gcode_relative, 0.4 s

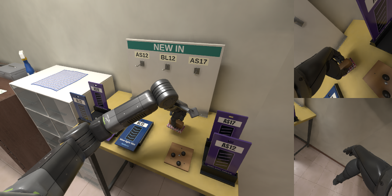R 334 -500 257, 0 0 -100, 100 0 0, 96, tips 15 -12 123, 21 106 124, 4 106 125, -13 107 122, -28 104 102. L 585 137 65, 2 10 -99, -95 31 1, 19, tips 14 -29 124, 20 -63 125, 4 -62 125, -12 -59 120, -27 -61 109. Base. Head 26 29. Camera 122 38 502, 74 38 -55, 43 -90 -4

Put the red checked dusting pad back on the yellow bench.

T1 G91 G1 X0.3 Y-0.3 Z-0.2
T2 G91 G1 X9.5 Y-42.1 Z-28.0 A0.6 B-0.2 C-2.0 S3.5
